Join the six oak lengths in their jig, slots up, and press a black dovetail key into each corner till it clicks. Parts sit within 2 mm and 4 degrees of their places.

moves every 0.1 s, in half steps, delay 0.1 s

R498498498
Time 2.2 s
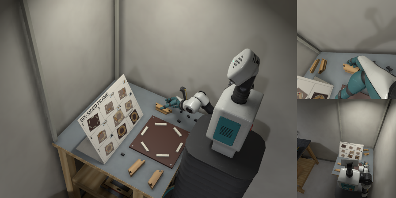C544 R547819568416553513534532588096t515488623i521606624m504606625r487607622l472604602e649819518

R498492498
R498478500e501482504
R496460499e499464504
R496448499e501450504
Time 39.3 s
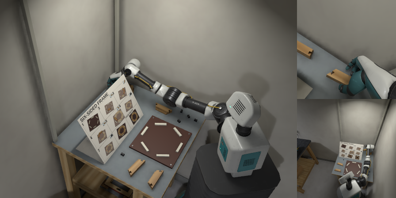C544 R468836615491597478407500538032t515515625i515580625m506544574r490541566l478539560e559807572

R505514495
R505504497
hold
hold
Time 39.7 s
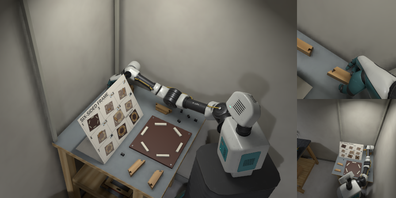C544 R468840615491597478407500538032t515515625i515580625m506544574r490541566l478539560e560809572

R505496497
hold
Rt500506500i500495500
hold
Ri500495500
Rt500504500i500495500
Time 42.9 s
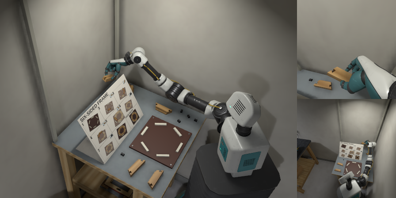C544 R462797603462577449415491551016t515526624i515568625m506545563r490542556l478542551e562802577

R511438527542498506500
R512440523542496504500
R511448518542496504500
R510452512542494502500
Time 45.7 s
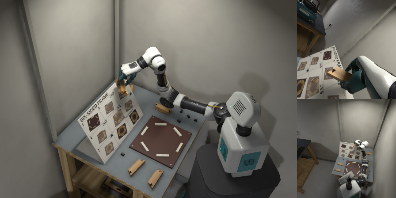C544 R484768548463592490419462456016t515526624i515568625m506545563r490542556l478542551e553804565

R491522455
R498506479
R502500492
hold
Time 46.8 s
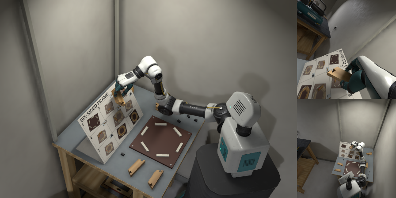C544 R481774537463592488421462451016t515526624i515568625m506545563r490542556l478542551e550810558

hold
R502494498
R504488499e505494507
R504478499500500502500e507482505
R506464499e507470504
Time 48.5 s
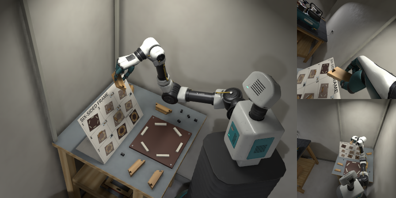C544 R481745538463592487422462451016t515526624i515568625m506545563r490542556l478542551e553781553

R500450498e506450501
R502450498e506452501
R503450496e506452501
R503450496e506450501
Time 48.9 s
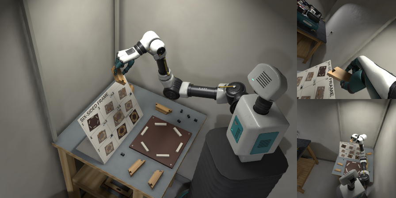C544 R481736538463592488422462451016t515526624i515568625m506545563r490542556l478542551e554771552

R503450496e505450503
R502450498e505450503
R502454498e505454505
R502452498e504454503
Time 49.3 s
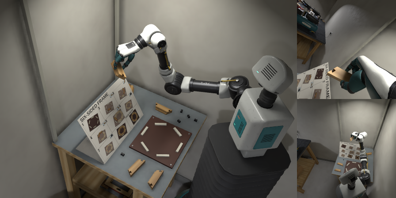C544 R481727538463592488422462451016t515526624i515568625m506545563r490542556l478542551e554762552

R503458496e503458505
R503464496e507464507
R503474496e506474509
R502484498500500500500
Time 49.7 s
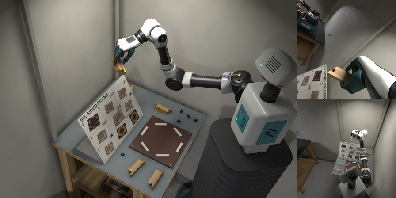C544 R481720537463592488422462451016t515526624i515568625m506545563r490542556l478542551e555754552

hold
hold
hold
R505494497
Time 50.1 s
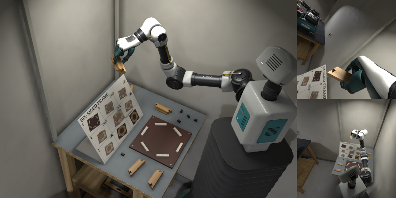C544 R481719538463592488422462451016t515526624i515568625m506545563r490542556l478542551e555752552

hold
R505494497 B500502498
B499510491
B498522481
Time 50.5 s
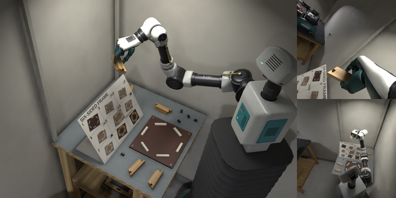C544 R481719538463592488421462451016t515526624i515568625m506545563r490542556l478542551e555752552

B498534471
B498544463
B498552456
B498557451
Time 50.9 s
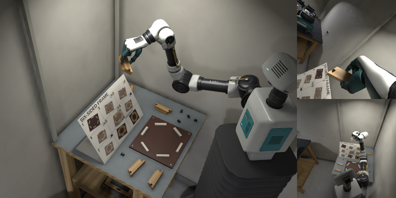C544 R491719537462592491417462459016t515526624i515568625m506545563r490542556l478542551e564752545

B499562447
B499563446
B498561448
B498559449
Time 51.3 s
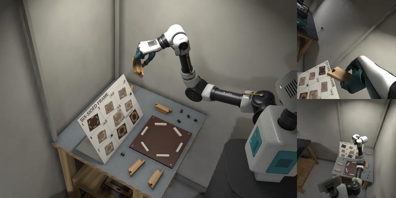C544 R506719533461592497412462472016t515526624i515568625m506545563r490542556l478542551e579752531

B498553454
B498545461
B498535470
B499525478
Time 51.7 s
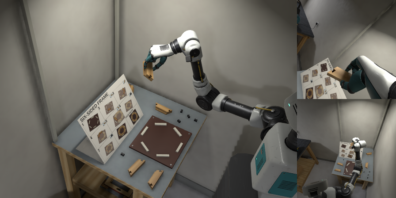C544 R518718528461592502409462483016t515526624i515568625m506545563r490542556l478542551e592752518

B500513488
hold
hold
hold
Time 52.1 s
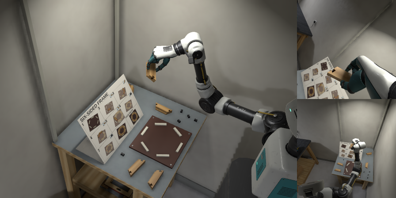C544 R520719528461592503409462486016t515526624i515568625m506545563r490542556l478542551e595752513

hold
hold
hold
hold
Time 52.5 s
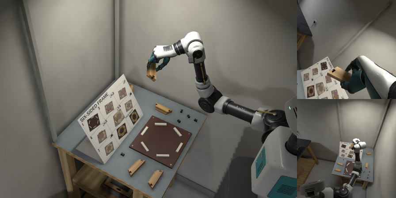C544 R521719528461592503409462486016t515526624i515568625m506545563r490542556l478542551e594752513

hold
hold
hold
R503500496
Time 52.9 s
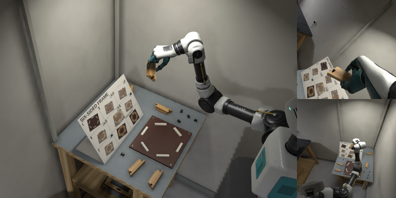C544 R520719528461592503409462486016t515526624i515568625m506545563r490542556l478542551e595752513

R507520497502496498500
R512546500505494497500
R520580504507490493500
R525602507508486491500
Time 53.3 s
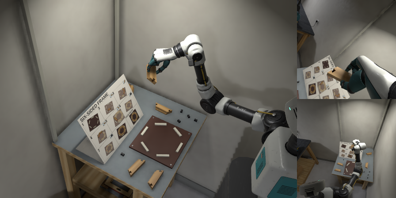C544 R521723529462592504409463483016t515526624i515568625m506545563r490542556l478542551e597755514

R529614508508484491500
R531616506506484491500
R534616505506484489500
R536614503505484487500
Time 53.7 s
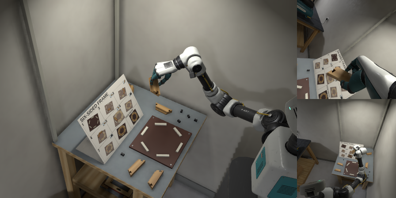C544 R527747531468594505409470472016t515526624i515568625m506545563r490543556l478542551e614765520

R538614503503484486500
R540614504499486484500
R544612507496486481500
R546608507494486480500
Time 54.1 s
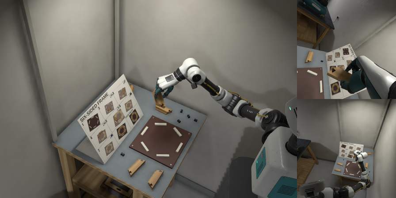C544 R534768532475597504410479463016t515526624i515568625m506545563r490542556l478542551e630770525

R550606506492488480500
R552608504490488480500
R554608505488488477500
R556606505486488477500
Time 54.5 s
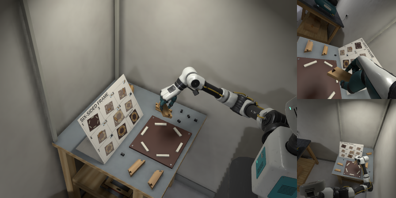C544 R545792533490599496411489455016t515526624i515568625m506545563r490542556l478542551e641771526

R556604503484490476500
R557604501484492478500
R555608499484492480500
R547604497487494483500
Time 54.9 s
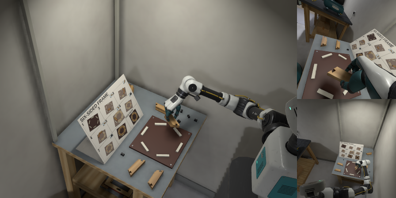C544 R556813534506599485413498450016t515526624i515568625m506545563r490543556l478542551e646774525

R534588494490496488500
R517564495
R507534495
hold
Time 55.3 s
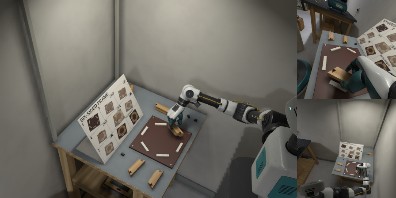C544 R562830533513597479414500448016t515526624i515568625m506545563r490543556l478542551e646780521

hold
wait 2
R503502496
R504508493500500502500
R504516493
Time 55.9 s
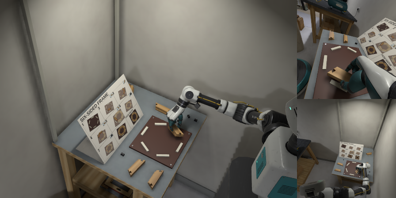C544 R562830533513597480414500448016t515526624i515568625m506545563r490542556l478542551e646781520

R501520494
R499520496
R497516495
R498510498
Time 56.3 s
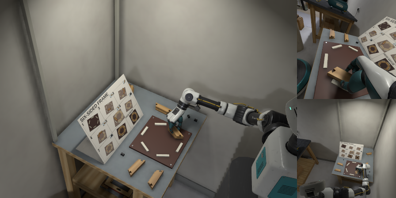C544 R563835532512597479414499448016t515526624i515568625m506545563r490542556l478542551e646782518

R500508498
R500504498
R502502498
hold
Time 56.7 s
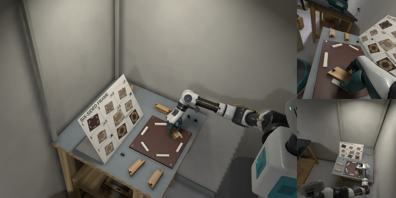C544 R562837532512597479414499448016t515526624i515568625m506545563r490543556l478542551e645784517

hold
Rt501508498i501492498
Rt500499500i500499500
Rt500498500i500502500
Rt500496500i500504500
Rt500489500i500510500m500499503r500499502l500499501
Rt500487500i500511500m500499507r500497503l500499504
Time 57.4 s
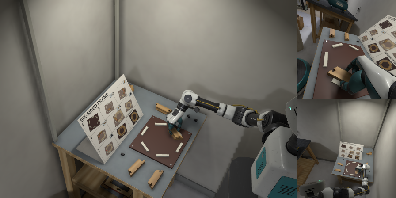C544 R563837532512597480414499448019t515524624i515571626m506545563r490543556l478542551e645783517

Rt500487500i500506500m500498507r500498506l500499503
Rt500495500m500500506r500499504l501499505
Rt500501500i500499500m500500505r500500503
Rt500503500r500500502l501499504
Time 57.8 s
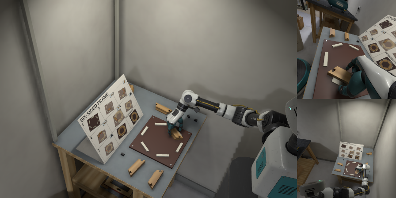C544 R563837533512597479414500448036t515511624i515580626m506543571r490540562l479540556e645784517

R498484498r500500502
R496460501500504500500r500500502
R486434509502514502500t500501500r500500502l500500501
R473418515501526504500r500500502
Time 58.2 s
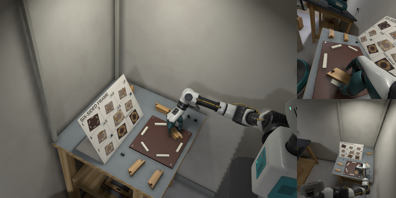C544 R562835533512597479414499449033t515514624i515580626m506543574r490540564l479539559e645783518

R462420517499536506500
R457430520497540505500
R457440522496542507500
R455446522496542509500
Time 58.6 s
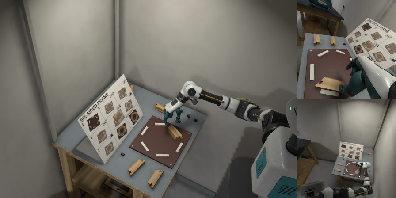C544 R556821536504597477405497468032t515514624i515580626m506543574r490540566l479539560e648777523

R457448522496542509500
R457448522496542509500
R458446524496542511500
R458448524496540511500
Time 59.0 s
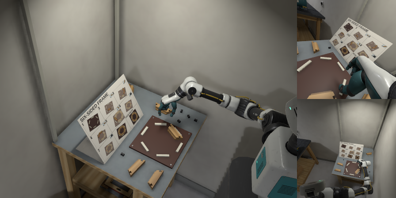C544 R547811541492597475401491496032t515514624i515580626m506543574r490540566l479539560e648775524

R460448525496542511500
R462448525493542513500
R467450524493540513500
R468450526491540513500
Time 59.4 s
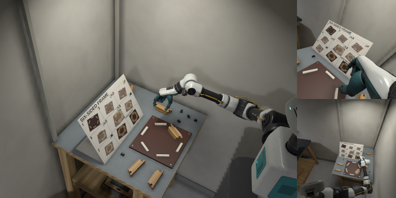C544 R538800547476594476405483527032t515514624i515580626m506543574r490540566l479539560e646776524

R470450527491540513500
R472452527489538512500
R475454526489538512500
R478456526487538512500
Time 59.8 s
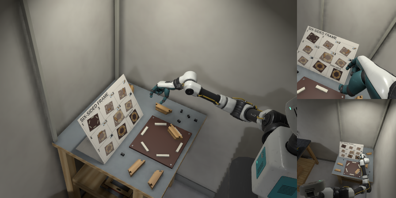C544 R531791553463590478417478551032t515514624i515580626m506543574r490540566l479539560e642777522

R478458526485538513500
R480458527485538513500
R482458527485538513500
R484456527483538513500
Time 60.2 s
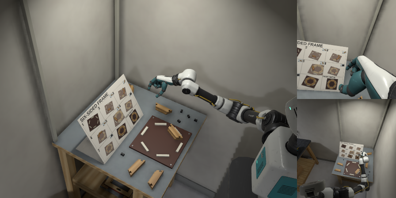C544 R527783559450584480435478572032t515514624i515580626m506543574r490540566l479539560e637778520

R487458526483536513500
R487458526482536511500
R489458526482536511500
R489458526481536513500
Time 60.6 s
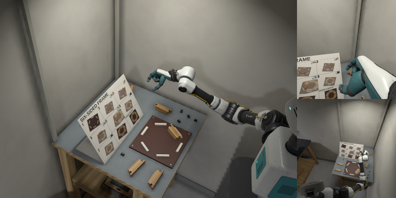C544 R523775565439578484456483588032t515514624i515580626m506543574r490540566l479539560e630779518

R491460525481536513500
R491458523481536513500
R493458525481536513500
R495460524481536513500
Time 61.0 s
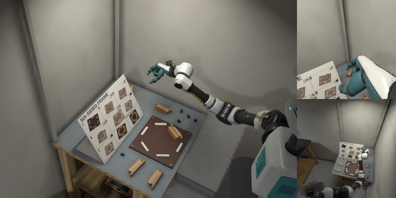C544 R521768570429570490480493598032t515514624i515580626m506543574r490540566l479539560e622778516

R495460524481536513500
R496460522479536512500
R496460522481536513500
R498460520481536513500
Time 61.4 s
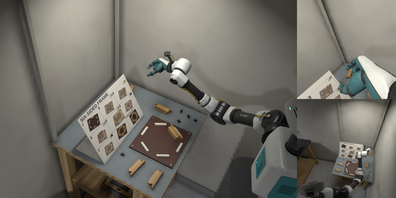C544 R520761576423563499503506600032t515514624i515580626m506543574r490540566l479539560e614775514

R498464518484532511500
R500472512486524509500
R501480506493516507500
hold
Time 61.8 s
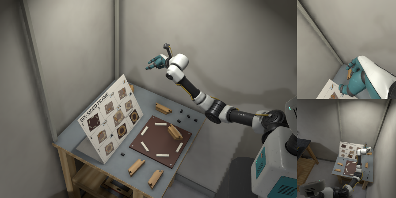C544 R519755580419558508522517596032t515514624i515580626m506543574r490540566l479539560e606770512

R502494498500502500500
hold
R501496496
R503500496
R509518496501504496500
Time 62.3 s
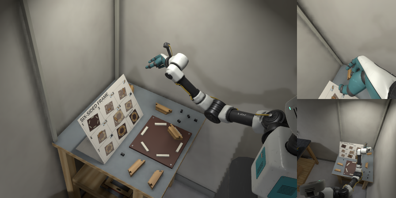C544 R519754580419557509523518596032t515514624i515580626m506543574r490540566l479539560e605770512

R519544496504510491500
R530576494505516485500
R540598494508520481500
R546608495508522479500
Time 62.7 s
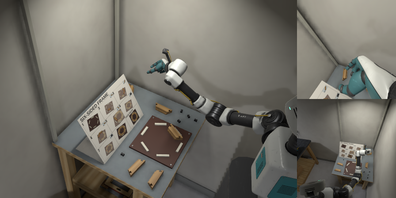C544 R522762580423562515530515594032t515514624i515580626m506543574r490540566l479539560e607774510

R546608495506520479500
R548608495504518478500
R549608498500514478500
R549608500498512479500
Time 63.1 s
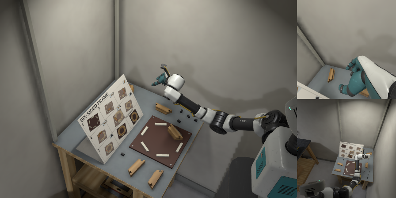C544 R532787580436572528545505589032t515514624i515580626m506543574r490540566l479539560e614784505

R549608502494510478500
R548608503493508476500
R546606503491506476500
R540610502490506478500
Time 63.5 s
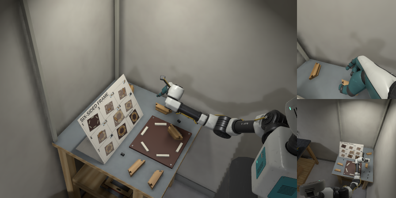C544 R542809581450582528550501586032t515514624i515580626m506543574r490540566l479539560e619789503

R535610499491504482500
R523592496494502489500
R515566497497502493500
R507532497
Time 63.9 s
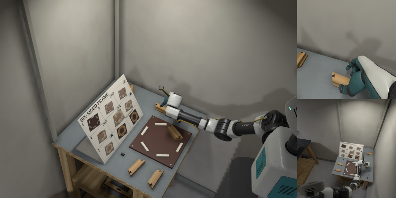C544 R548829581459588525552500585032t515514624i515580626m506543574r490540566l479539560e620791500

hold
hold
hold
R498506500
R496518501
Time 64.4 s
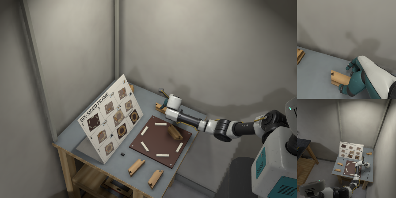C544 R548832581460588525553500585032t515514624i515580626m506543574r490540566l479539560e619791499

R496528501
R498528500
R500522498
R501512496
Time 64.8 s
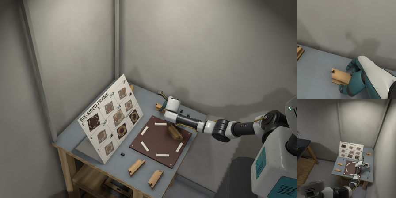C544 R547838582460588525553500585032t515514624i515580626m506543574r490540566l479539560e617791498

R503504496
hold
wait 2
Rt500505500i501495500
hold
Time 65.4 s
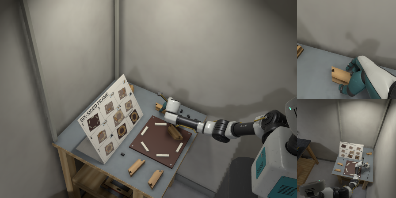C544 R547840582460588525553500585032t515514624i515580626m506543574r490540566l479539560e617791498

Ri500494500
Rt500504500i500494500
Rt500504500i500494500
Rt500504500i500494500
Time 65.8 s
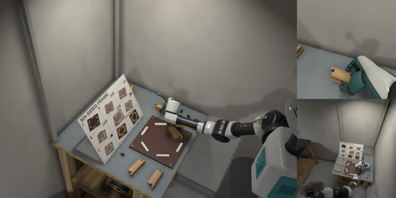C544 R547840582460588525553500585024t515519624i515573626m506543574r490540566l479539560e617791498

Rt500504500i500494500
Rt500504500i500499500
Rt500501500i500497499
Rt500506499i501491498m500500499r500500499l500500499
Rt501512497i502485496m500500497r500500497l500500497
Rt501516496i502483495l501500497
